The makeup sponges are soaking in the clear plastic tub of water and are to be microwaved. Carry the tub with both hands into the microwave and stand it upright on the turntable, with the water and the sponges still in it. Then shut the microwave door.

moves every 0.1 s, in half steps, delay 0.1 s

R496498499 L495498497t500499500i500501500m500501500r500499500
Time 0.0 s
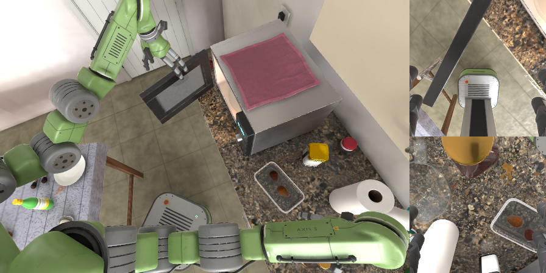C566 R564679242500600500408500539126t518426647i518574647m482574647r482426647e488631235 L440646380500600500592500461126t518574647i518426647m482426647r482574647e392606324

R496496499t500506500i500494500m500494500r500506500 L498498494499498498500t500494500i500506500m500506500r500494500
R496492499501502498500t500512500i500489500m500489500r500511500 L504496491499494498500t500488500i500512500m500512500r500488500
R496486501503506497500t500511500i500489500m500489500r500511500 L512494482497486497500t500489500i500512500m500512500r500488500
R495480503505508495500t500509499i500490499m500490499r500510499 L520492474496478493500t500491500i500511500m500511500r500489500
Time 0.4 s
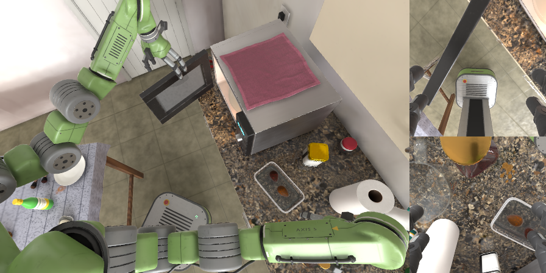C566 R564678242501600501408500540114t518435647i518565647m482565647r482435647e488631235 L441645379501600499593499464114t518565647i518435647m482435647r482565647e392606323

R493476506507508494500t500506500i500489500m500489500r500511500 L526490466495470491500t500494500i500511500m500511500r500489500
R491472506509510494500t500505500i500489500m500489500r500511500 L530488459493466489500t500495500i500511500m500511500r500489500
R491470506510512491500t500505500i500488500m500488500r500512500 L534486458493466489500t500495500i500511500m500511500r500489500
R489468507510512491500t500507500i500489500m500489500r500511500 L534486456493464489500t500493500i500511500m500511500r500489500e509508485
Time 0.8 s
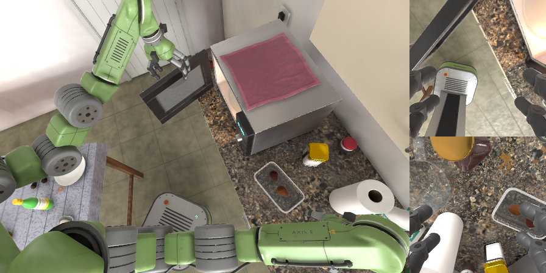C566 R563673243506600506412502547093t518443647i518552647m482552647r482448647e486631234 L448643371508600496599491487092t518556647i518448647m482448647r482552647e393609321

R489470507509512494500t500508500i500489500m500489500r500511500 L534486456493464489500t500492500i500511500m500511500r500489500e506502482
R489470507509512494500t500508500i500488500m500488500r500512500e498498501 L534486458493464489500t500491500i500512500m500512500r500488500e508504483
R489470505508512492500t500508500i500488500m500488500r500512500 L534486458491464490500t500491500i500512500m500512500r500488500
R489470505508512492500t500509500i500488500m500488500r500512500 L534484456491464488500t500491500i500512500m500512500r500488500e507508481
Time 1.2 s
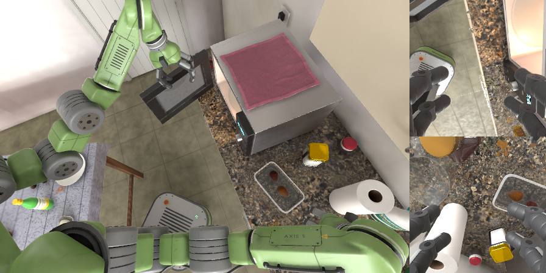C566 R562666245512599511417504555070t518453647i518539647m482539647r482461647e483632234 L457640362517598495598484514069t518547647i518462647m482462647r482538647e395610317

R489468505509512494500t500509500i500488500m500488500r500512500 L533486454491466488500t500492500i500512500m500512500r500488500
R486468504511512493500t500511500i500495500m500495500r500505500 L533484454491466490500t500490500i500506500m500506500r500494500
R486470504511512493500t500512500i500494500m500494500r500506500 L533484454491464490500t500488500i500506500m500506500r500494500e509508479
R486470504509514494500t500512500 L533486454491464490500t500488500
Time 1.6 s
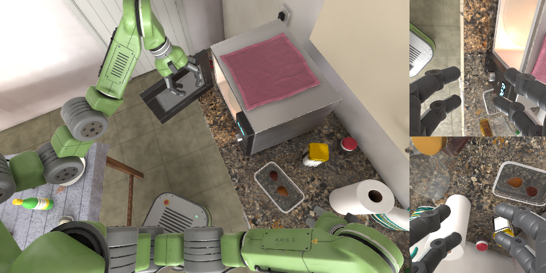C566 R560659247520596518423505564044t518467647i518527647m482527647r482473647e478634233 L467637352527596494587478544043t518533647i518474647m482474647r482526647e397613312

R486470504509514494500t500503500i500493499m500493499r500507499 L533486454491464490500t500497499i500507498m500507498r500492498
R486470504508512492500t500511497i500481494m500481494r500519494 L533486454491464490500t500489496i500519494m500518494r500481494
R485470504508512492500t500502500i500498500m500498500r500502500 L531484454491464490500t500496499i500503499m500503499r500497499
R485470504511512493500t500510498i500492498m500492498r500508498 L531484454491466490500t500490498i500509497m500509497r500492497
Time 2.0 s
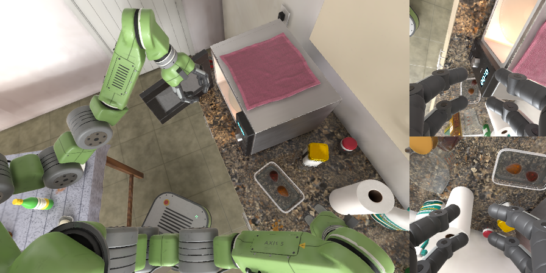C566 R558653248528594521430505572021t518477645i518514644m482514644r482486644e475635232 L475634342535594497570476567019t518522645i518486644m482486644r482513644e400618307

R484470502511512493500t500499502i500510503m500510503r500490503 L533484454491466488500t500502502i500490503m500490503r500511503
R484470502509514494500t500499501 L531484452491464488500
R484470502509514494500t500496501 L531486452491464488500
R484470502509512494500 L531486452491466488500
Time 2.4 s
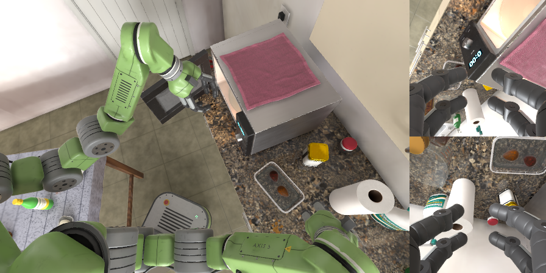C566 R556647249534591524437503578029t518477647i518522647m482522647r482478647e473636232 L482631333542591501550476583028t518523646i518479646m482478646r482522646e403622303

R482470503509512494500i500501500m500501500r500499500 L531484452491466488500
R482470503511512493500 L529484453489466489500
R484470502511512493500 L529486455489466489500
R484470500509512494500 L529486453491464488500
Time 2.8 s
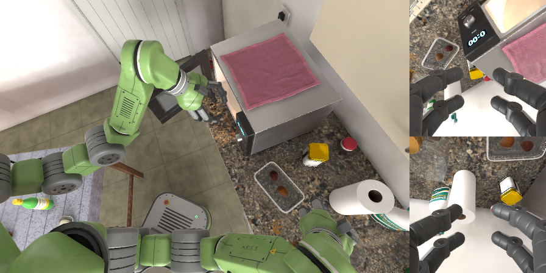C566 R553641250541587527445500583032t518476647i518524647m482524647r482476647e470638232 L490628323549587506525480595031t518524647i518477646m482476646r482524646e407626298

R482472501509512494500 L529486453490464486500
R482472501509512494500 L529486453490466486500
R482470501509512494500 L529486453490466486500
R482470503511512493500 L529486453490466486500
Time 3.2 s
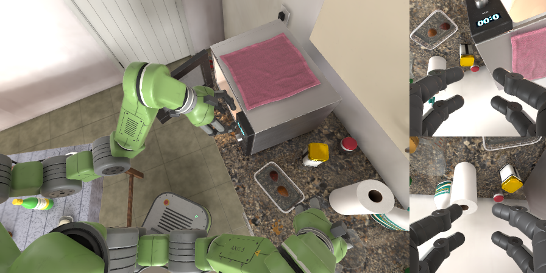C566 R549634250549582528454497589032t518476647i518524647m482524647r482476647e468640231 L498625312555582514494487599031t518524647i518477646m482476646r482524646e412630289

R482472503511512493500 L527488454490466486500
R482472501509512494500 L527488454490468484500
R482470501509512494500 L527488454490468484500
R482470501509512494500 L527488454490466484500
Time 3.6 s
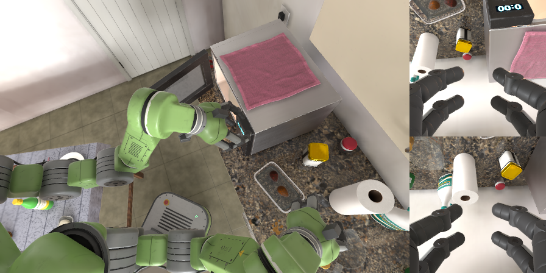C566 R546628251556577529462493592032t518476647i518524647m482524647r482476647e466642231 L505623303559577523469496595031t518524647i518477646m482476646r482524646e416631280

R482472501511512493500 L527486454490466484500
R482472501511512493500 L525488454492468484500
R482474501509512494500 L522490457492470484500
R484476502507510494500 L519490462492472486500
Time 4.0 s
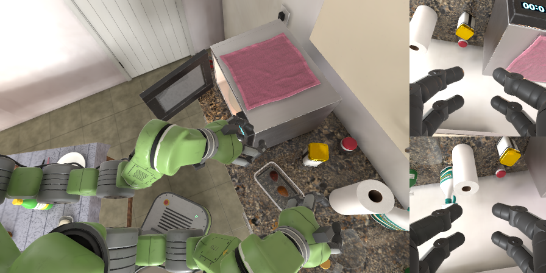C566 R543622251563572529471488595032t518476647i518524647m482524647r482476647e465643232 L512620293561572532447508584031t518524647i518477646m482476646r482524646e419630271

R486482502507508494500 L515492469493478487500
R490488501 L509494479495486491500
R494492500502502499500 L502496491
L499498496499498498500
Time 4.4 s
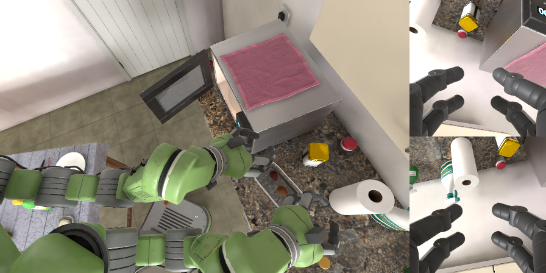C566 R542619252566570528474485596032t518476647i518524647m482524647r482476647e465643232 L514619289561570537438514577031t518524647i518477646m482476646r482524646e420629267

hold
hold
hold
hold
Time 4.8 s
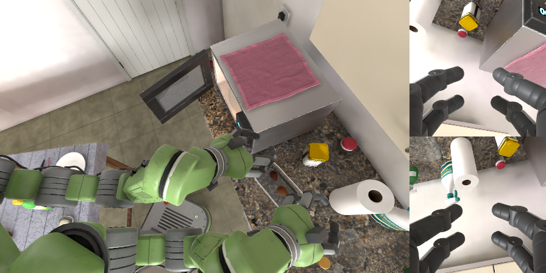C566 R542619252566570528475485596032t518476647i518524647m482524647r482476647e465643232 L515619289562570537437515577031t518524647i518477646m482476646r482524646e420629267

R495498497 L495498497
R493496498 L493496498
R493496498 L491496498
hold
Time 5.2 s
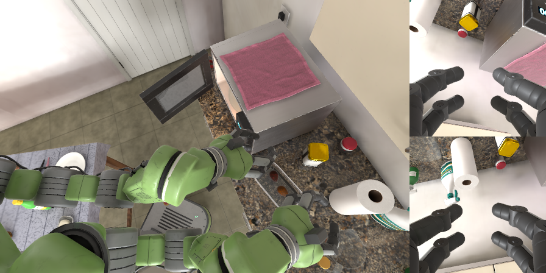C566 R541619251566570528475485596032t518476647i518524647m482524647r482476647e464643232 L514619289562569537438515577031t518524647i518477646m482476646r482524646e420629267

hold
hold
R498500499 L498500499
R496504499e504510499 L498506499e502502499
R496510499e504516499 L496512499e502512499
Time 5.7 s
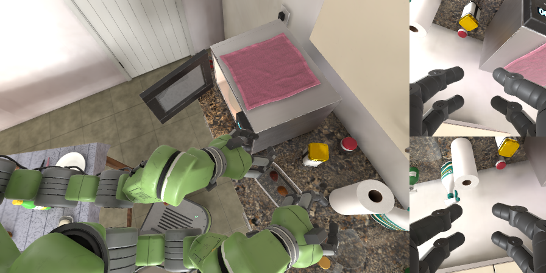C566 R541619251566570528475485596032t518476647i518524647m482524647r482476647e464643232 L514619289562569537438515577031t518524647i518477646m482476646r482524646e420629267

R496518499e504522499 L496520499e502520499
R498526499e502530499 L496526499e502526499
R498534499e502536499 L496534499e502532499
R496542499e502544499 L498540499e502538499
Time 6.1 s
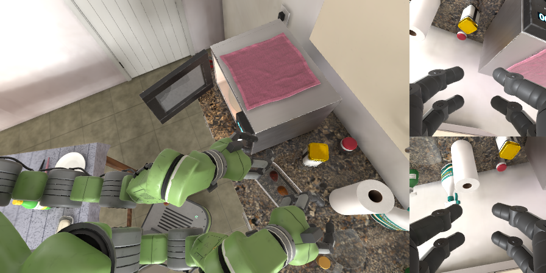C566 R541626251566570528475485596032t518476647i518524647m482524647r482476647e465650232 L514626289562570537437514577031t518524647i518477646m482476646r482524646e420636267

R496546499e500548500 L498546499e502544499
R498550499e499552498 L495550497e500548500
R497550497e500552500 L495550497e500548500
R495546497e502550499 L496546499500500500500e502546499
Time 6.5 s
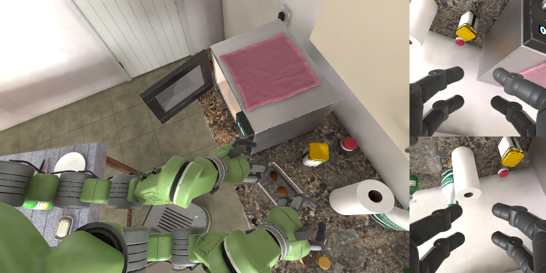C566 R541635251566570528474485596032t518476647i518524647m482524647r482476647e464658232 L514636288561570537437514577031t518524647i518477646m482476646r482524646e420644267

R496540499e502544499 L496540499e504542499
R496538499e502542499 L498538499e502540499
R498540499e502542499 L498540499e502538499
R498540499e502544499 L496542499e500540500
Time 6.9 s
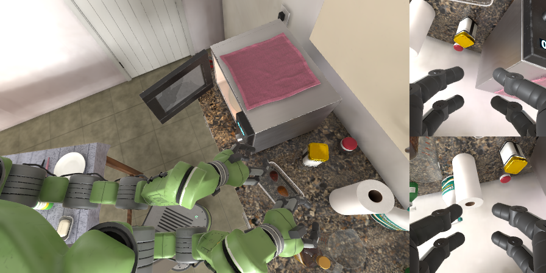C566 R541646251566570528475485596032t518476647i518524647m482524647r482476647e464671232 L514646288561570537437514577031t518524647i518477646m482476646r482524646e420656267

R496538499e502542499 L496540499e502540499
R496540499e502542499 L498540499e502540499
R498540499e502542499 L498538499e502538499
R498536499e502540499 L496536499e502538499
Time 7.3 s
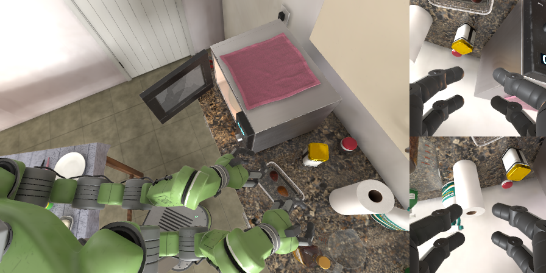C566 R541654251566570528475485596032t518476647i518524647m482524647r482476647e464678232 L514654288561570537437514577031t518524647i518477646m482476646r482524646e420663267

R498540499e502542499 L496540499e502540499
R496540499e502542499 L498540499e502540499
R496538499e502542499 L498538499e502538499
R498536499e502538499 L496536499e502536499
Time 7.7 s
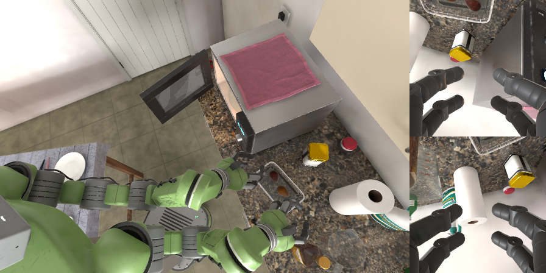C566 R541664251566570528475485596032t518476647i518524647m482524647r482476647e464689232 L514664289561570537437514577031t518524647i518477646m482476646r482524646e420674267

R498536499e502538499 L496538499e500538500
R496536499e502538499 L496536499e502536499
R496534499e502538499 L498534499e502536499
R498538499e500540500 L498538499e502538499
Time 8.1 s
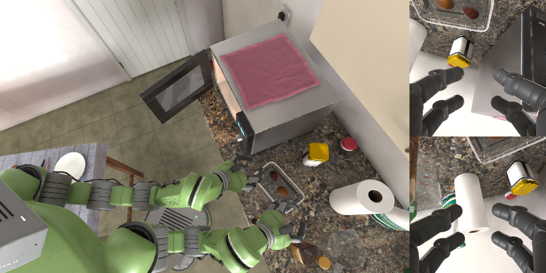C566 R541672251566570528475485596032t518476647i518524647m482524647r482476647e464695232 L514672289561570537437514577031t518524647i518477646m482476646r482524646e420681267

R498538499e502540499 L498538499e500538500
R498536499e502538499 L496536499e500536500
R498532499e502536499 L496534499e502534499
R496534499e502538499 L498536499e502536499
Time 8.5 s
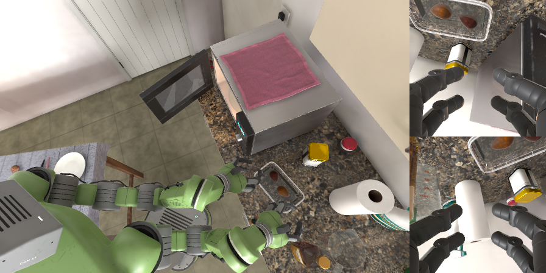C566 R541681251566570528474485596032t518476647i518524647m482524647r482476647e464705232 L514681289561570537437514577031t518524647i518477646m482476646r482524646e420691267

R496536499e502540499 L498536499e502536499
R498536499e500540500 L498536499e502536499
R498536499e500538500 L496534499e502536499
R498536499e502538499 L496534499e500536500
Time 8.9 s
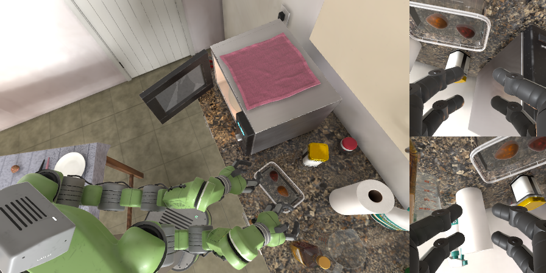C566 R541688251566570528474485596032t518476647i518524647m482524647r482476647e464712232 L514689288561570537437514577031t518524647i518477646m482476646r482524646e420697267

R498532499e502536499 L498532499e502534499
R498532499e502536499 L498534499e502534499
R496536499e500538500 L498536499e500536500
R496534501e502538499 L498534499e500534500
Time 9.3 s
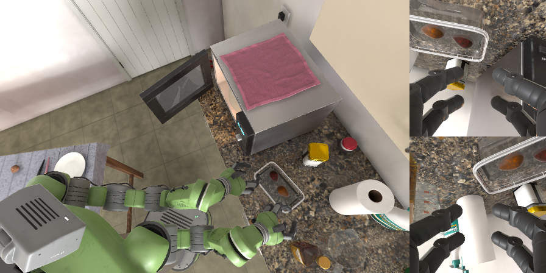C566 R541696251566570528475485596032t518476647i518524647m482524647r482476647e464720232 L514696288561570537437514577031t518524647i518477646m482476646r482524646e420705267

R498530501e502532499 L496530499e502530499
R498524499e502528499 L496524499e502528499
R498518499e504522501 L498518499e504522501
R498510499e504516501 L498510499e504514501
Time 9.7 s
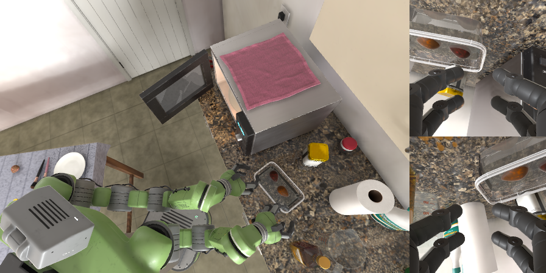C566 R541703251566570528475485596032t518476647i518524647m482524647r482476647e464727232 L514703288561570537437514577031t518524647i518477646m482476646r482524646e420712267

Re502506499 Le502504499
Re500502500 Le500500500
hold
Re502504499 Le502500499
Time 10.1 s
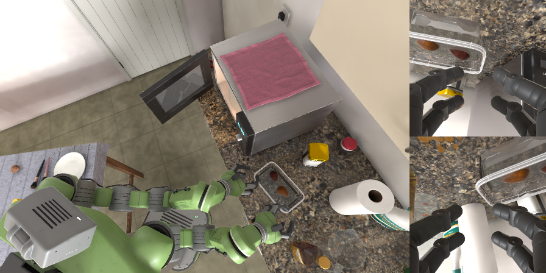C566 R541704251566570528475485596032t518476647i518524647m482524647r482476647e465728232 L514704288561570537437514577031t518524647i518477646m482476646r482524646e420714267

hold
L498500501
R503500503501502498500 L503500505501500496500
R512504507505506495500 L512504513500498492500
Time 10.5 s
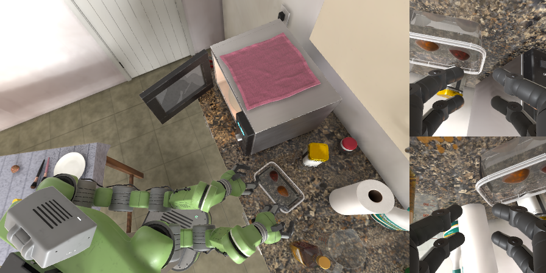C566 R541704251566570528475485596032t518476647i518524647m482524647r482476647e465728232 L514704289562569537438515577031t518524647i518477646m482476646r482524646e420714267

R527510516510510489500 L526510526501498487500
R537516523514514484500 L536514536503498481500
R543524528515518479500 L542524541503498474500
R543530528519520478500e511578520 L544532542504496470500e490528511
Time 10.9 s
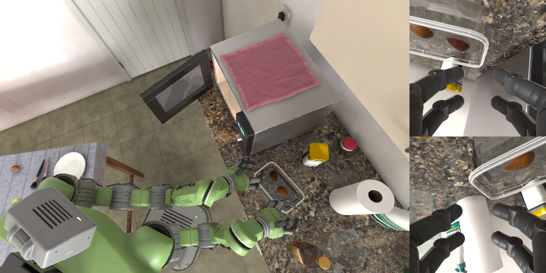C566 R550707256576559527483479596032t518476647i518524647m482524647r482476647e470740235 L523707296570560539439522576031t518524647i518477647m482476646r482524646e420720271

R536540528519518478500 L540542535502496470500
R528548526516516481500 L533550524503498472500
R514548521511512487500 L524548512503498481500
R506544515508506492500 L515544502503500489500
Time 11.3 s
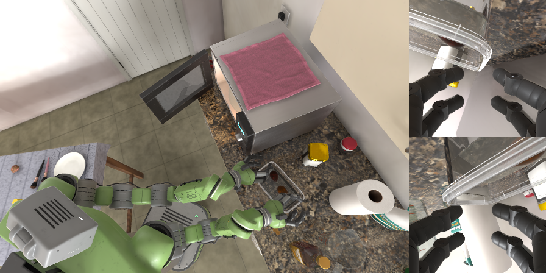C566 R557717262586546523491469595032t518476647i518524647m482524647r482476647e465754238 L531717303578546542441531575031t518524647i518477647m482476646r482524646e416728273

R501538510 L510538497
R498534509 L506534498
R500526506 L503524497499500498500
R499518504e493504498 L501520498e502514499
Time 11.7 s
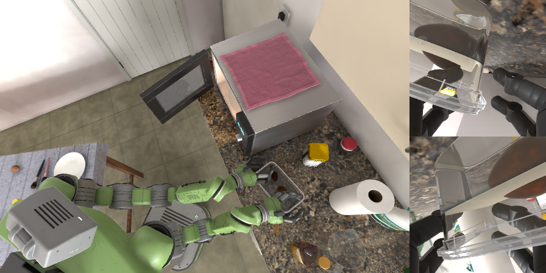C566 R558724264587544523491468594032t518476647i518524647m482524647r482476647e459759237 L533724302579544542442532575031t518524647i518477647m482476646r482524646e414732272

R496508501
hold
L498500499
Li500499500
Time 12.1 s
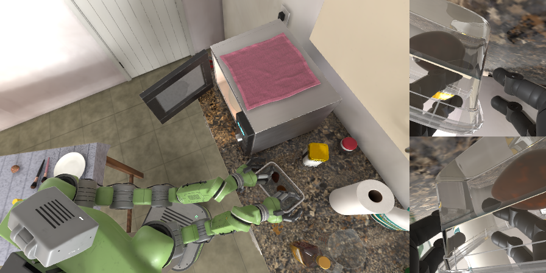C566 R557726265587544523491468594032t518476647i518524647m482524647r482476647e458759237 L533725302579544542442533575031t518524647i518477647m482476646r482524646e415733272

hold
L498500499
R500498500
L500500500
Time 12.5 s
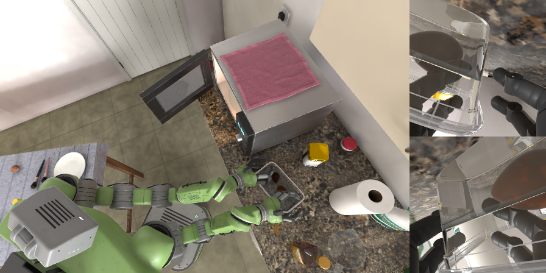C566 R558726265587544523491468594032t518476647i518524647m482524647r482476647e458759237 L533726302579544542442533575032t518524647i518476647m482476646r482524646e415733272

hold
hold
Rt500501500i500499500m500499500r500501500 Lt500499500
Rt500505500i500495500m500495500r500505500 Lt500495500i500505500m500505500r500495500
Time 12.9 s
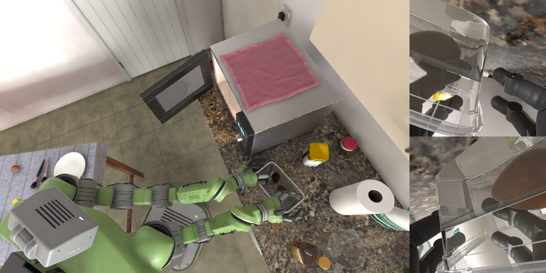C566 R558726265587544523491468594032t518476647i518524647m482524647r482476647e459759237 L534726302579544542442533575032t518524647i518476647m482476646r482524646e415733273

hold
Rt500505500i500495500m500495500r500505500 Lt500495500i500505500r500495500
Rt500505500i500494500m500500499r500506500 Lt500495500i500505500m500505500r500495500
Rt500505500i500495500r500505500 Lt500495500i500505500m500505500r500495500
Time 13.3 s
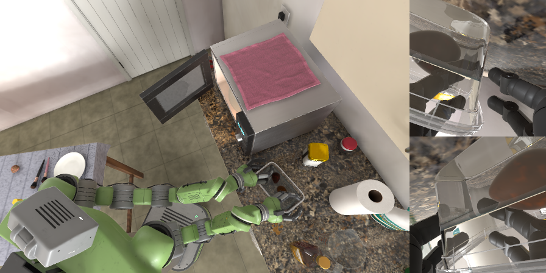C566 R558726265587544523491468594021t518482647i518519647m482520647r482481647e459759237 L534726302579544542442533575022t518518647i518480647m482481646r482519647e415733273

R499500498500502500500t500505500i500494500m500501500r500506500 Lt500495500i500505500m500505500r500495500
Rt500501500i500494500r500506500 Lt500495500i500505500m500499500r500495500
R498498501t500499500i500494500r500506500 Lt500495500i500505500m500499500r500495500
Ri500494500m500499500r500506500 Lt500495500i500505500r500495500
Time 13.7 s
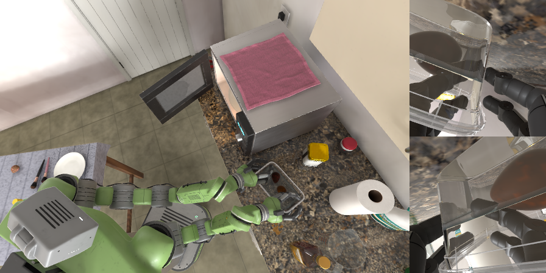C566 R558726264587544523492468594010t518485647i518511647m482523647r482489647e458759237 L534726302579544542442533575010t518511647i518485647m482483647r482513647e415732272

Ri500494500r500506500 Lt500495500i500506500r500495500
Ri500494500r500506500 Lt500501500i500506500r500495500
Ri500494500r500506500 Li500506500r500495500
Rt500506498i500491496m500491498r500509496 Lt500501499i500507499r500499499
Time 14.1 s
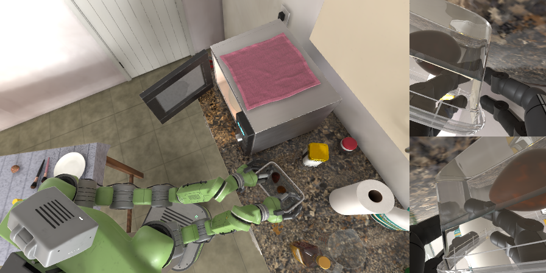C566 R558726265587544523492468594007t518484647i518507648m482522647r482493648e459759237 L534726302579544542442533574005t518510647i518489647m482482647r482509647e415732272

Rt500517493i500477487m500476491r500523487 Li500507499r500500499
Rt500525487i500466476m500464482r500534476 Li500504499
Rt500526486i500464474m500462480r500536474 Lt500490496i500516492m500515494r500483493
Lt500480490i500528483m500528486r500470484
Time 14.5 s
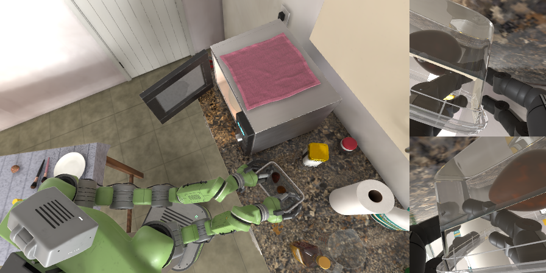C566 R558725265587543524491467594002t518487646i518505647m482520646r482495647e458759237 L534725302579544542442533574002t518510646i518492647m482484646r482509647e415732273

Ri500465475 Lt500475486i500536475m500535480r500463476
hold
hold
R499496498 L495498497
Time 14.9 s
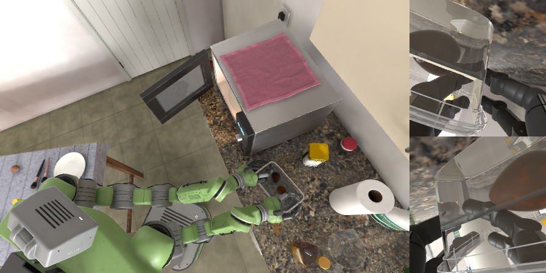C566 R558725265587543524490468594002t518487646i518504647m482519646r482495647e458760237 L534725302579544542442533574000t518508646i518493647m482485646r482507646e415732273

R499490498 L495492497
R499480498 L497482497
R499470498 L495472497
R498472499500504500500 L493470496
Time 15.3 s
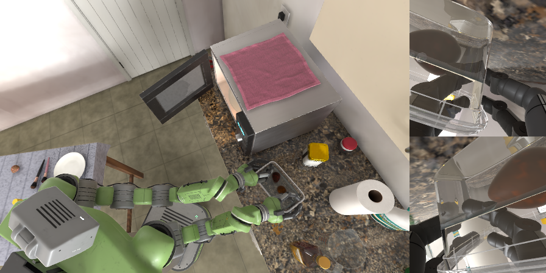C566 R558724265587543524490468594002t518486646i518504647m482519645r482495647e459759237 L534724303579545542442532574000t518508646i518493647m482485646r482507646e416731273

R497478497 L493478496
L495484497
hold
hold
